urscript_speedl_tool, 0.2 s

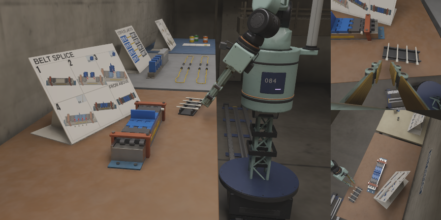R 172 360 1186, -49 85 17, 33 0 94, 30. Base. Camera 433, 0 32 95, 100 0 0

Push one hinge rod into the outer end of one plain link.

speedl(in_tool([-0.001, 0.003, 0.047, 0.00, 0.00, 0.00]), a=5)
rq_move(212)
set_base([0.000, 0.000, 0.00])
